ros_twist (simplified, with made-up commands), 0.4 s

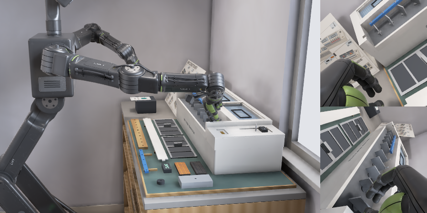R 654 -293 176, 36 15 -92, -10 99 12, 13, tips 15 33 124, 23 61 125, 6 61 125, -10 41 60, -21 39 54. L 446 258 181, 0 0 -100, -100 -1 0, 11, tips 15 -34 124, 23 -60 125, 6 -60 125, -10 -40 66, -21 -40 59. Base. Camera 197 -1763 639, 15 95 -26, 99 -16 1

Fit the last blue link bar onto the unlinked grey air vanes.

right_twist: {linear: {x: -0.089, y: -0.011, z: 0.062}, angular: {x: 0.00, y: 0.08, z: -0.36}}
right_gripper: {position: 0.020}
right_thumb: {thumb_x: 0.000, thumb_y: 0.000, thumb_z: 0.000}
right_index: {index_x: 0.000, index_y: 0.000, index_z: 0.000}
right_middle: {middle_x: 0.000, middle_y: 0.000, middle_z: 0.000}
right_ring: {ring_x: 0.000, ring_y: 0.000, ring_z: 0.004}
right_little: {little_x: 0.002, little_y: 0.000, little_z: 0.005}
left_twist: {linear: {x: -0.001, y: 0.000, z: 0.001}, angular: {x: 0.00, y: 0.00, z: 0.00}}
left_gripper: {position: 0.012}
left_thumb: {thumb_x: 0.000, thumb_y: 0.000, thumb_z: 0.000}
left_index: {index_x: 0.000, index_y: 0.000, index_z: 0.000}
left_middle: {middle_x: 0.000, middle_y: 0.000, middle_z: 0.000}
left_ring: {ring_x: 0.000, ring_y: 0.000, ring_z: 0.000}
left_little: {little_x: 0.000, little_y: 0.000, little_z: 0.000}
cmd_vel: {linear: {x: 0.000, y: 0.000}, angular: {z: 0.000}}
